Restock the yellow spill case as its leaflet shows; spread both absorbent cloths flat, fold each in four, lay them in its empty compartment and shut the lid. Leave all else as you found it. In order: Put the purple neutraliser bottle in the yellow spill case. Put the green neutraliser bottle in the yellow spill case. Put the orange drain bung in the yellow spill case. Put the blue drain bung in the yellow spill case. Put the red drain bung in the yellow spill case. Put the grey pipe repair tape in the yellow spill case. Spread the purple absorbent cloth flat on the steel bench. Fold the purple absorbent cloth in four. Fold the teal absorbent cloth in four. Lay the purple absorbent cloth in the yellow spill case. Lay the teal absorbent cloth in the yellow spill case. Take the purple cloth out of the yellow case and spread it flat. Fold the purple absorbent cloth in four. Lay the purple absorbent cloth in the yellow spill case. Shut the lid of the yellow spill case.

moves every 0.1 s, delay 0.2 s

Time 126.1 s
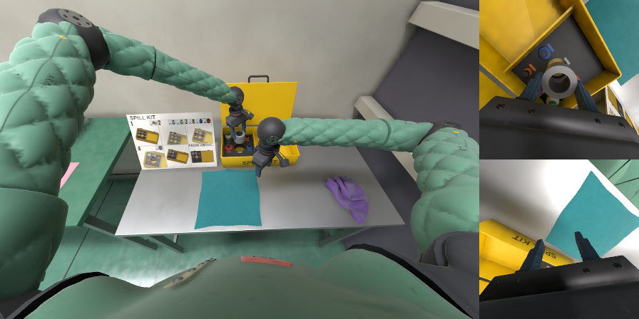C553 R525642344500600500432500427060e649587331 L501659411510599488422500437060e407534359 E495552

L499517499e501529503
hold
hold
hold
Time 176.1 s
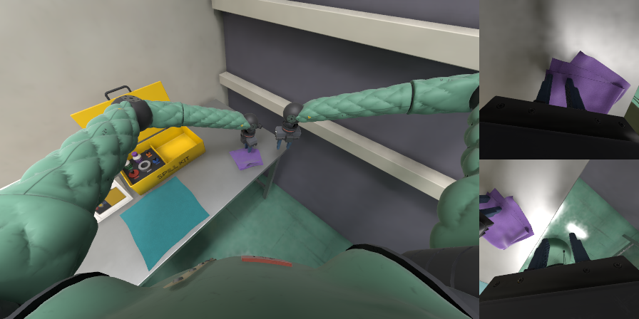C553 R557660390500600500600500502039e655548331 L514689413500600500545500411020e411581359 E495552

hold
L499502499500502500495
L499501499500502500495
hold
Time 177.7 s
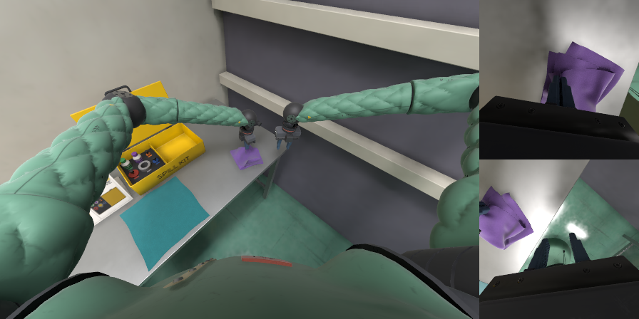C553 R558660390500600500600500502039e655548331 L509678411500600500542500409003e404574358 E495552

L491485494e496493500
L496494497
L499499499
hold
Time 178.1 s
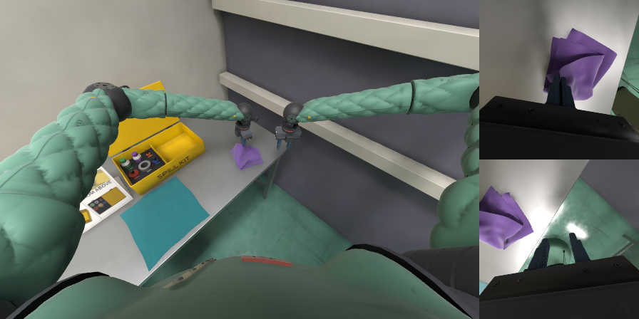C553 R558659390500600500600500502039e655548331 L506671409500600500542500409003e400569358 E495552

L499498499
hold
L498498498
L498498498
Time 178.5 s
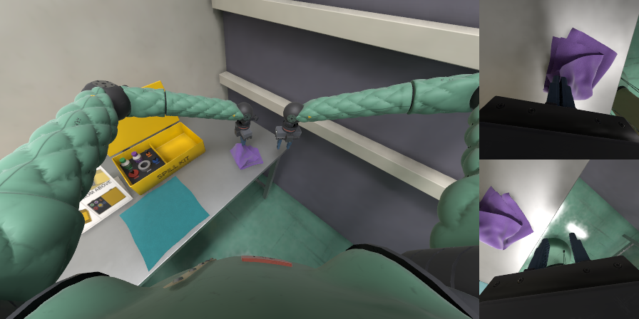C553 R558659390500600500600500502039e655548331 L506671409500600500542500409003e399569358 E495552

hold
hold
hold
R498499499500503500500 L496494498501508500500
R497499500500506500500 L493490497501517500500
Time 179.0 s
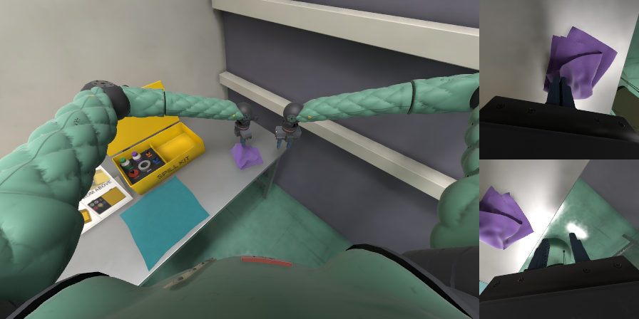C553 R558659390500600500600500502039e655548331 L506671409500600500542500409003e399569358 E495552

R496499501500509500500 L491486496500524500500
R495498501500511500500 L491484495500528500500
R495499502500511500500 L490484495500529500500
R495499502500511500500 L489485495500529500500
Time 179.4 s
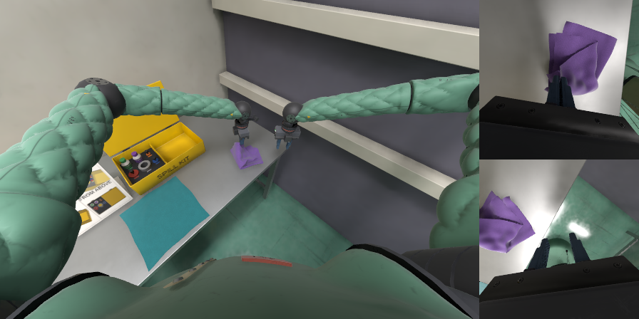C553 R557660391500600500600500492039e654549332 L503667408500600500516500401003e395565357 E495552

R493500503500512500500e488503511 L488485494500529500500
R491500504500512499500 L488487493500528500500
R488500506500513499500 L486489492499529500500
R486499507501513500500 L486491491499529500500e494495498
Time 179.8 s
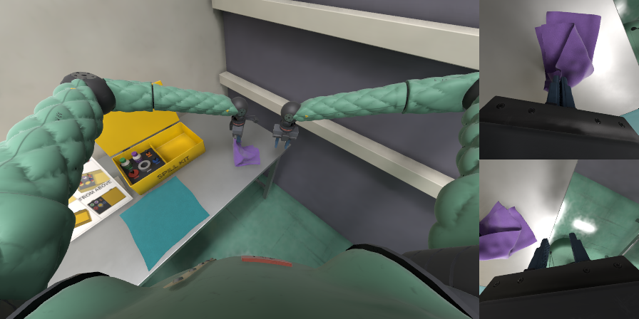C553 R554660393500600500596500473039e651549335 L498661406500600501468501405003e390561355 E495552

R484500509501514500500 L485493490500530500500
R482500510500514500500 L485494490500529500500
R480500511500515500500 L484497488500529500500
R479500512500515500500 L483497488500529500500
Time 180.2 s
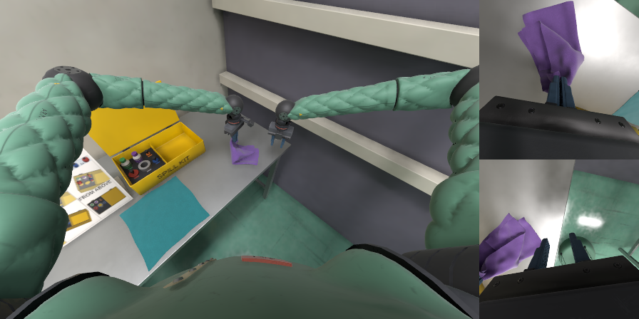C553 R548661397500600500589500454039e646550339 L492658403500600500431500428003e384557353 E495552

R478501513500515500500 L482499487500530501500
R477501513501515500500e474506519 L483500488500529500500
R478501512501514500500e474505518 L484501488500528500500
R479501512500513500500 L484501489500529500500
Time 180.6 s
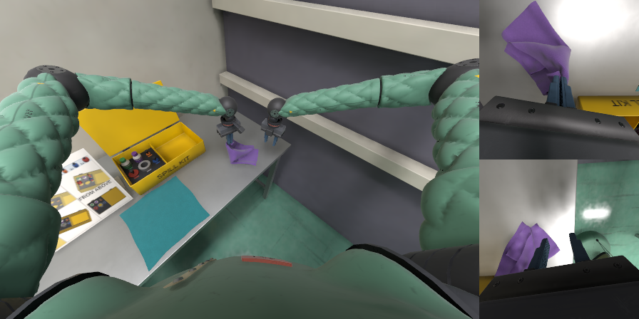C553 R539662403500600500576500435039e638552346 L485658398500600500407500464003e377556350 E495552

R479503512500512500500 L484503488500530500500e493501496
R480503512500511500500 L485505489500529500500
R480503512501510500500 L486505489500529500500
R481504511501509500500 L486507490500529500500
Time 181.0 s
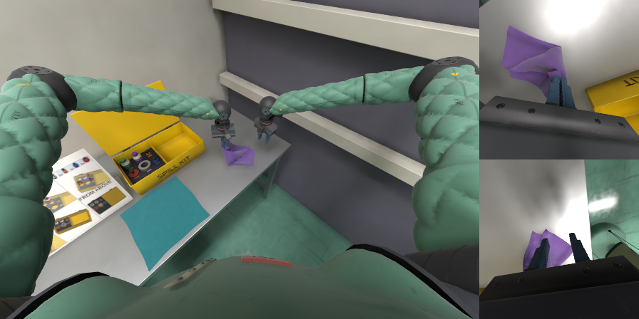C553 R531664409500600499563499422039e630554352 L479661394500600500400500506003e372555347 E495552

R481504511500508500500 L487508490500529500500
R482504510500508500500 L488509490500529501500
R482504510501508500500 L487509491500529501500e497504498
R482504510501507500500 L488508491500528500500e497503498
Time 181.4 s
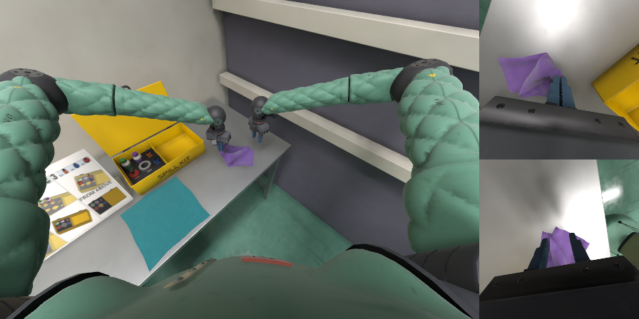C553 R524666414500600499554499416039e622557356 L475664390500600500409500542003e368556345 E495552

R485503508500506500500 L490507492500524500500e497504498
R489502506500505500500 L492505493500518500500e498503499
R494500503e487507505 L495502496500511500500e500504501
R498500500
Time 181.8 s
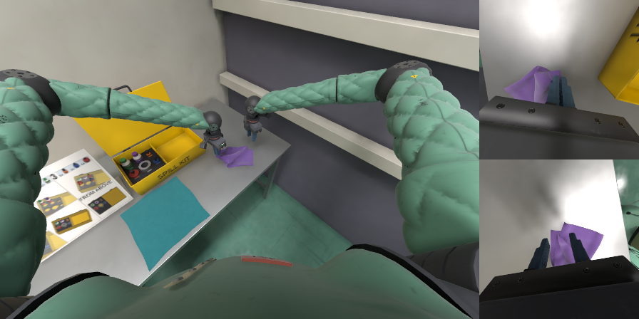C553 R518668418500600499545499411039e616559359 L470668388500600500432500573003e366555343 E495552

hold
hold
hold
hold
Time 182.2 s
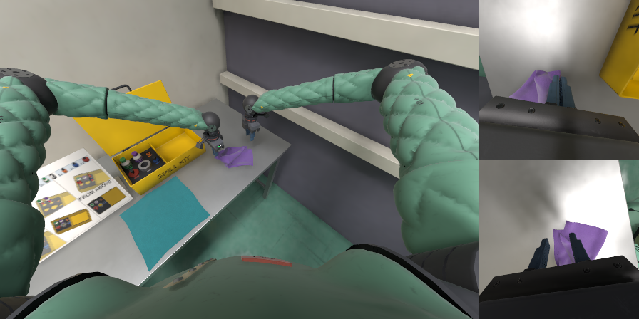C553 R517668419500600500544500410039e615558360 L469668387500600500436500577003e365555343 E495552

L501499499
hold
L501499499
hold
hold
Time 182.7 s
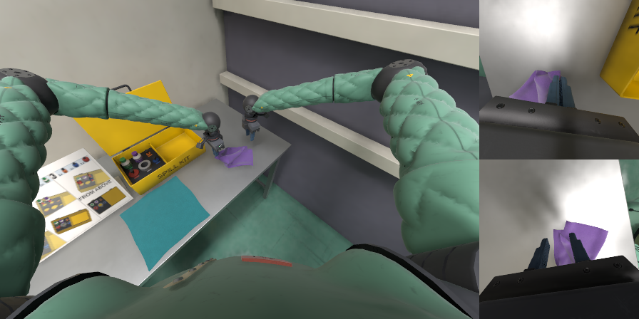C553 R517668419500600500544500410039e615558360 L470668387500600500436500577003e366555343 E495552

hold
R500500499500506500500
R499502499500512500500
R498504499500516500500
R498505499500517500500
R498505499500518500500
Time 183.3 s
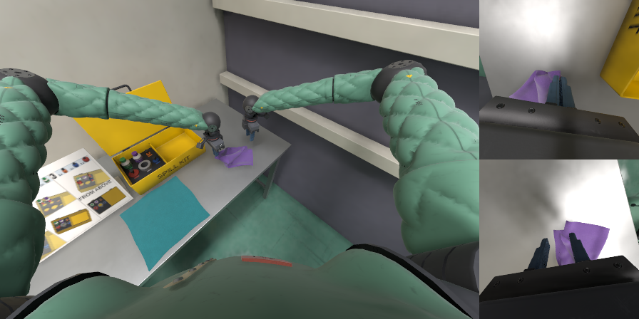C553 R516669419500600500530500405039e615559360 L470668387500600500436500577003e366555343 E495552

R498505499500519500500
R498504500500519500500
R498504500500520500500e489508504
R498505499500520500500e489508504
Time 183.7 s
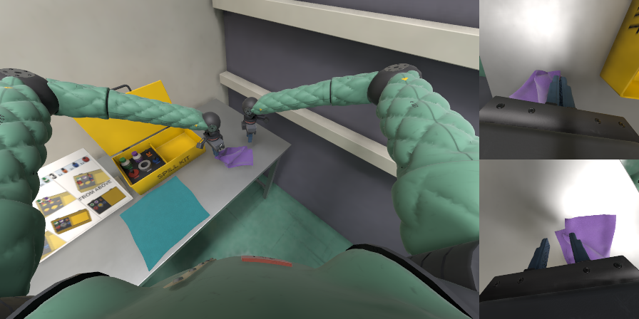C553 R516672419500600499506499400039e614561360 L470668387500600500436500577003e366555343 E495552

R498505499500519500500
R498505499500519500500
R498504500500519501500
R498505499500519501500
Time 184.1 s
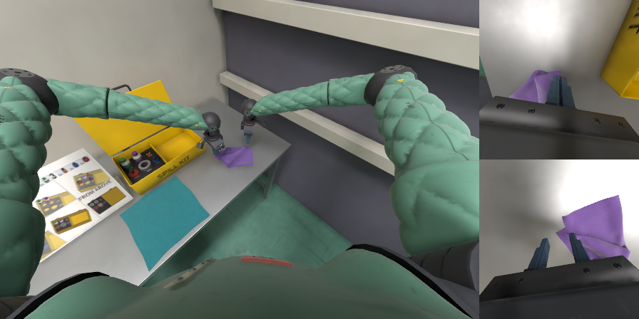C553 R515674419500600499477499403039e613563361 L470668387500600500436500577003e366555343 E495552

R498505499500519500500
R497504500500519500500
R497504500500519500500
R498505500500519500500
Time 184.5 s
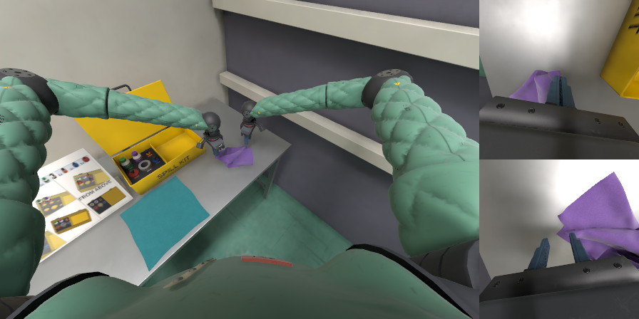C553 R514677420499600499451499413039e612565361 L470668387500600500436500577003e366555343 E495552

R498505499500519500503e489509503
R498505499500519500500e489508503
R497504499500519500500
R498505499500520500496
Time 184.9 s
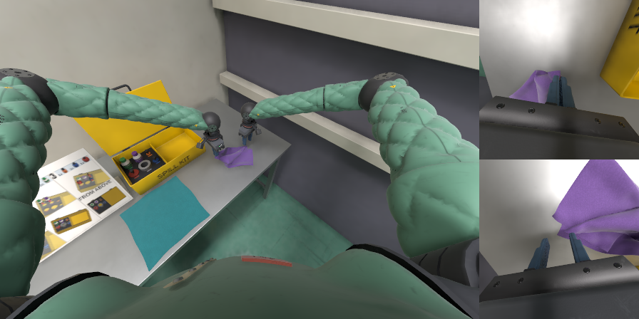C553 R513680420498600499429498430042e610567361 L470668387500600500436500577003e366555343 E495552

R498504500500519500500
R498505500500519500500
R498505500500519500500
R499504499500517500500
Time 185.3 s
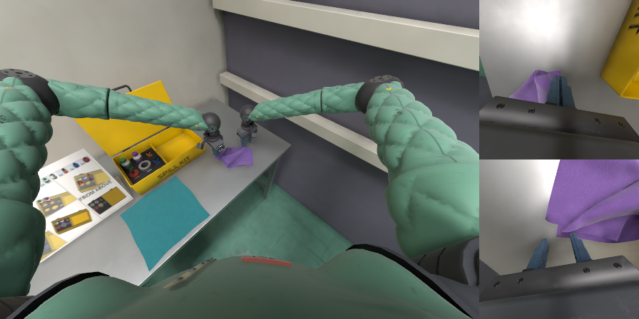C553 R512683420498600499412498453038e609570361 L470668387500600500436500577003e366555343 E495552

R499503499500514500500
R499505499500509500500
R500508499
R500510499500501500500
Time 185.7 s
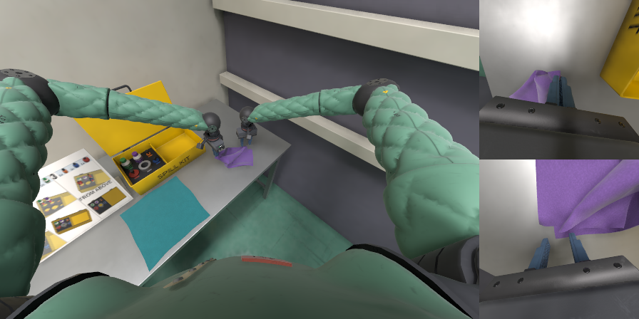C553 R511685420498600499403498476038e609572361 L470668387500600500436500577003e366555343 E495552

R500510499500500500492
R498507498
R496502498501500500484
R496501498e489506503
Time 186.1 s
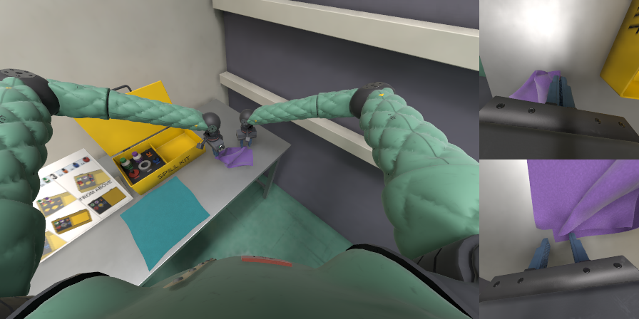C553 R511689420498600499403498476030e608574361 L470668387500600500436500577003e366555343 E495552

R496501498500500501493e490505503
R496501498
R496501497500500500493
R495501497
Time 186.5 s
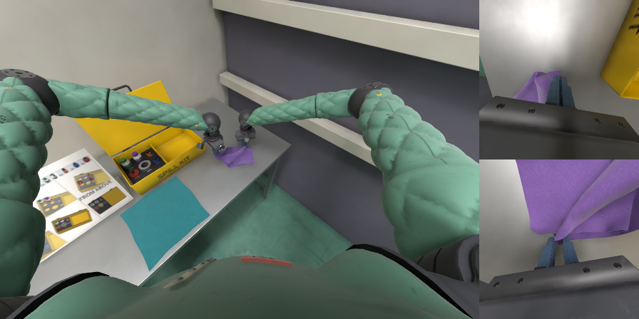C553 R509689420497600499403497477016e607574362 L470668388500600500436500577003e366555344 E495552

R495501497500500500495
R496501497
R496501497
hold
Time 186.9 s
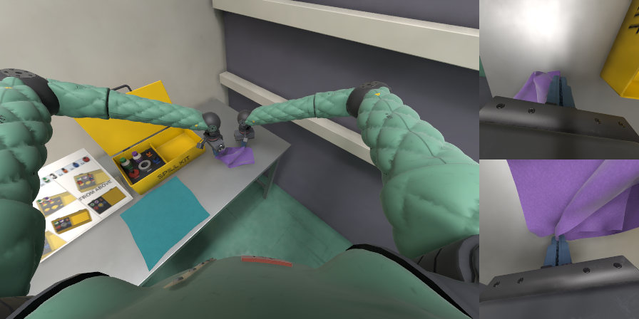C553 R507689420497600499403497477002e605574362 L470668387500600500436500577003e366555343 E495552

hold
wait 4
R500498499 L500497499
R501485499500499500500 L499490499
R501470501500497499500 L499482499500499500500
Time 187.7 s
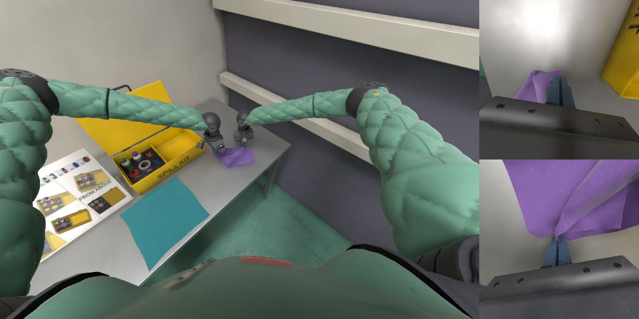C553 R506689420497600499403497477002e605574362 L470668387500600500436500577003e366555343 E495552

R501455502500496499500 L498474499500497500500
R500447502500496499500 L498469499500497500500
R501445502501496499500e500475503 L498468499500497500500
R501446503500495499500e498474503 L498468500500497500500
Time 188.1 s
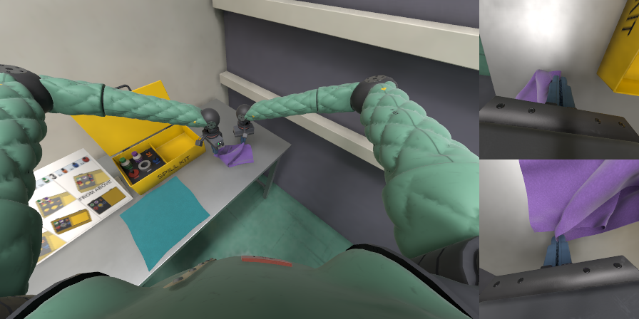C553 R507676420498600499404497473002e609565362 L469660387500600500434500575003e363550341 E495552

R501445506500495499500 L496467503500496500500
R500447509500494499500 L496466504500496500500e500485499
R499448512500493499500 L495464507500495500500e499484498
R498447515500491499500 L494461509500494500500e498484497
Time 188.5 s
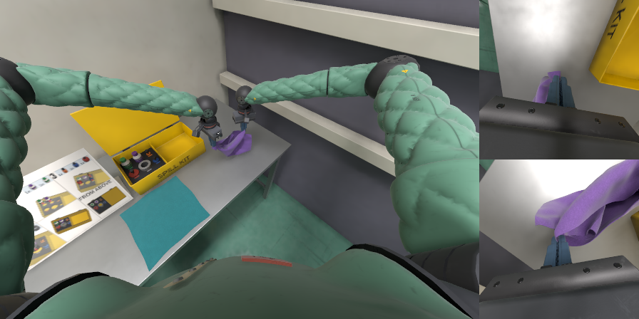C553 R507650423499600500406499465002e611552362 L467645389500600500430500571003e360543339 E495552

R497450518500490499500 L492461512500493500500e500487498
R496449522500489500500 L491458516500493500500e500486498
R495454525500488500500 L490458519500492500500e500487498
R495456531500487500500 L488458522500491501500e503487500
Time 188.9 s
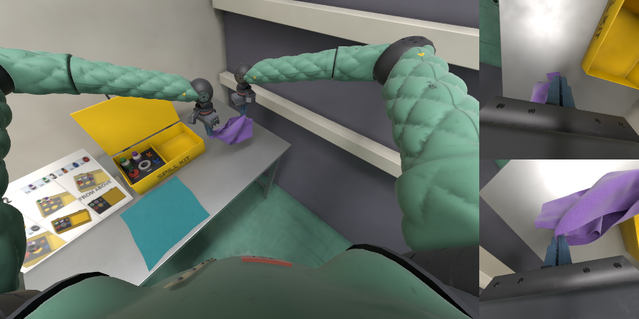C553 R506631430500600500411500454002e609542362 L465630393500600500424500565003e358534337 E495552

R493460535500487500500 L487461526500491500500e504489501
R492464538501488500500 L487467530500491500500e507493504
R490475543501490500500 L485478535500493500500e511499508
R488485546501492500500 L485490539500495500500e515504512
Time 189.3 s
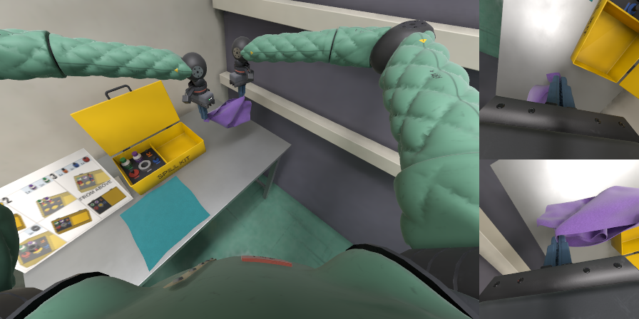C553 R503612447500600499423499436002e600537365 L459613406500600500415500553003e357528335 E495552

R486498548 L485503542
R487508546 L486514541500498501500
R489512539 L488517535
R492509529501499500500 L491514526501500500500
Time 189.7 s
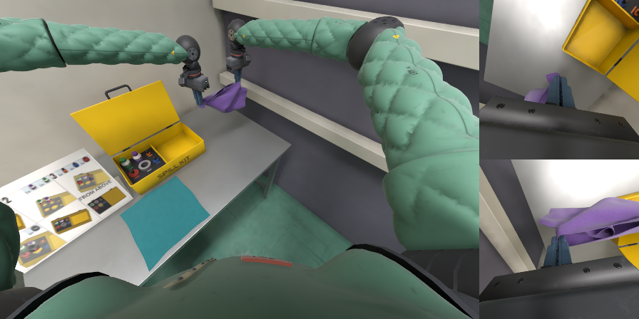C553 R498610467500600499428499431002e581540370 L453613423500600499413500549003e362530338 E495552

R496505514 L496507513
R500499503 L500501502
R503497498
hold
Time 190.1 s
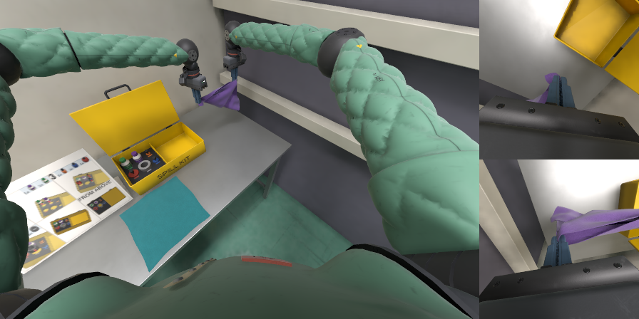C553 R496614474500600499428499430002e572543370 L451617430501600500413501549003e365533339 E495552

hold
hold
L500501501
L501500500
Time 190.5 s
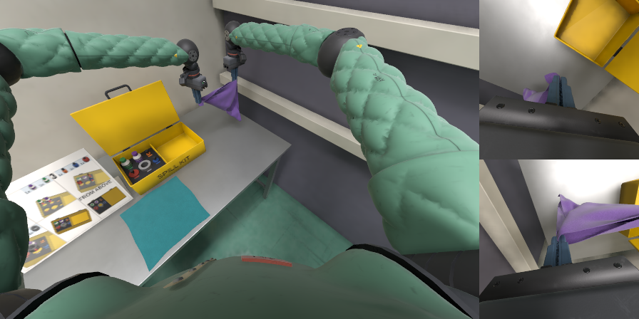C553 R496613475500600500428500430002e571543371 L451617431500600500413500549003e364533340 E495552

L502499499
hold
hold
hold
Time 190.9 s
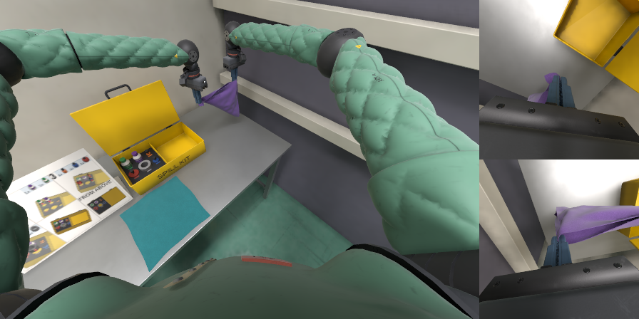C553 R496613474500600500428500430002e572543371 L451618431500600500413500549003e365533340 E495552

hold
hold
hold
hold
